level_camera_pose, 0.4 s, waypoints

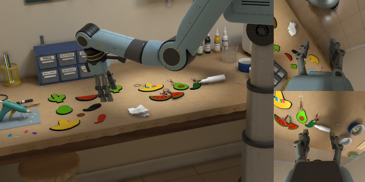R 250 609 2016, 0 100 0, 76 0 65, 65. L -132 625 1478, 22 97 13, -29 19 -94, 65. Camera 815, -2 39 92, 100 6 0
R562652754500600500576500565065 L467656620522597513471519406065

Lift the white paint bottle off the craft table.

R567660753500600500597500525065 L477661627547582532503535406065
